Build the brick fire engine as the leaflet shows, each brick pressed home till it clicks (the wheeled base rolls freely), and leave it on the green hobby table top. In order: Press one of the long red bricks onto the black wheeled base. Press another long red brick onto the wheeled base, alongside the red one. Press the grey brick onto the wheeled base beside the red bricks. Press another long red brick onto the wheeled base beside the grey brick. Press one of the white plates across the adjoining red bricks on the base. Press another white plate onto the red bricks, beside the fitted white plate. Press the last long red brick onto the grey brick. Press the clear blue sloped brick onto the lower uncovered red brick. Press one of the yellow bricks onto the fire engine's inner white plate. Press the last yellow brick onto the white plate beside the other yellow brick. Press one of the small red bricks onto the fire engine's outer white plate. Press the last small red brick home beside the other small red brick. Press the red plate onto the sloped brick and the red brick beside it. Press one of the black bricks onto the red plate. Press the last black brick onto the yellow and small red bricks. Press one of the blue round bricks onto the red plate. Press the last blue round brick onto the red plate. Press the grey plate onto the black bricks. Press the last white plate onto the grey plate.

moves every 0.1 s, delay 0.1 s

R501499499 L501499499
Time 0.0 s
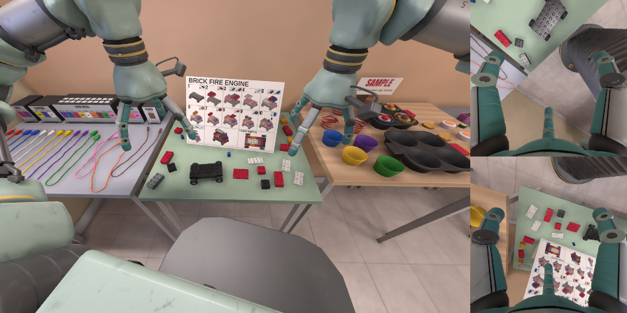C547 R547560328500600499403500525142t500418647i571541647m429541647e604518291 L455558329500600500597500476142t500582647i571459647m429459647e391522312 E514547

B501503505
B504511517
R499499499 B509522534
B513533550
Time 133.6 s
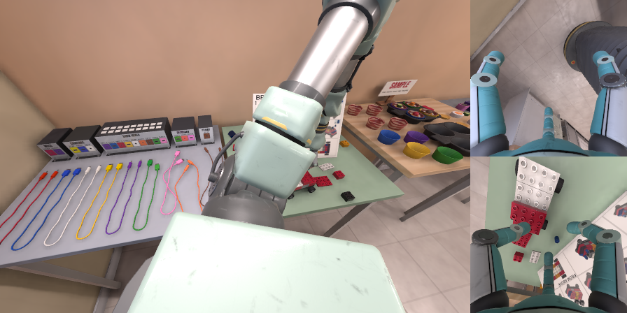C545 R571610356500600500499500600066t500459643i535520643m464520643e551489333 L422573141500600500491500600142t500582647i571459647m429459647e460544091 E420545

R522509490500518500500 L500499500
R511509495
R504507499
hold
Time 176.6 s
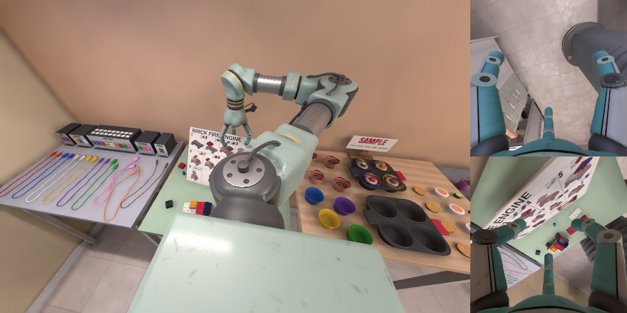C545 R504601384500600499504499400082t500451647i542524647m458524647e566543352 L422573141500600500491500600142t500582647i571459647m429459647e460544091 E420545

R512497510501507500500e503501497
R506499505e501502499
Re500501500
hold
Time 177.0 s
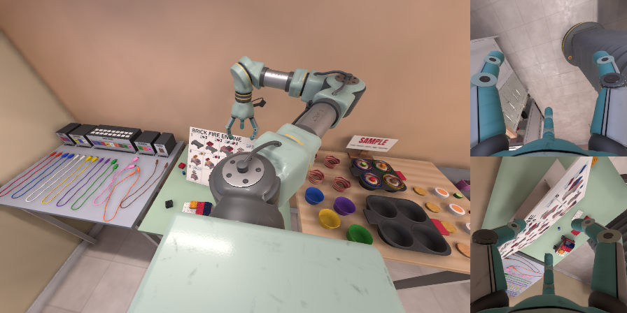C545 R508600388500600500495500400082t500451647i542524647m458524647e568543351 L422573141500600500491500600142t500582647i571459647m429459647e460544091 E420545

R501499499500500500500
hold
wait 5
B499501497
B495503487
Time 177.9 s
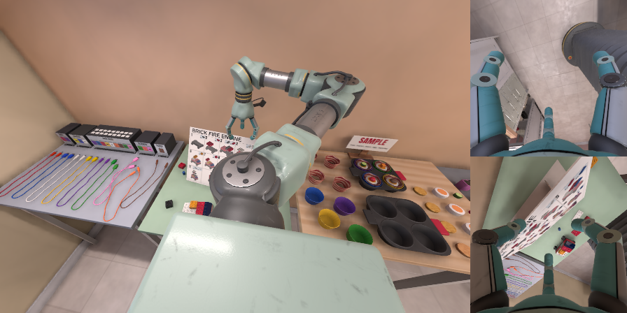C545 R508600388500600500495500400082t500451647i542524647m458524647e568544351 L422573141500600500491500600142t500582647i571459647m429459647e461544091 E420545

B490505471
B485509455
B480512443
B476514433
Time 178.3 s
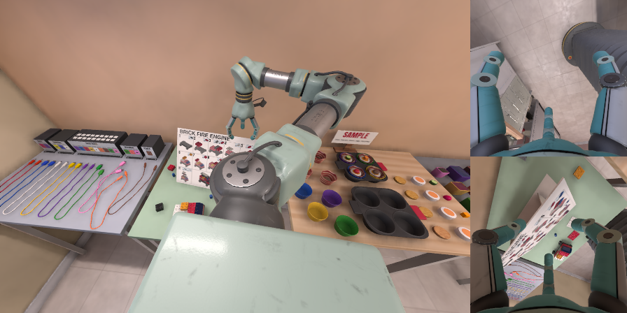C545 R509600387500600500495500400082t500451647i542524647m458524647e569544350 L423573141500600499491501600142t500582647i571459647m429459647e462544090 E420545

B474515426
B474517422
B474517422
B475516425
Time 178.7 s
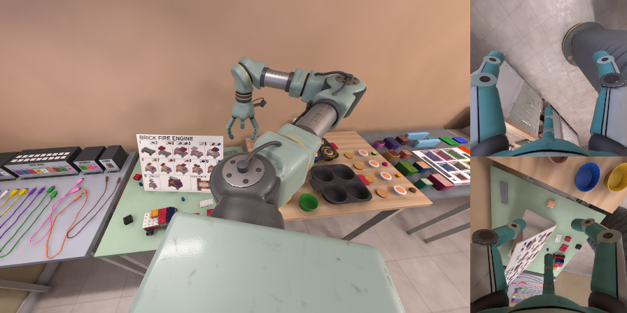C545 R508600388500600500495500400082t500451647i542524647m458524647e567544351 L422572141500600500491500600142t500582647i571459647m429459647e460544090 E420545

B477514431
B480512441
B484509454
B489506469
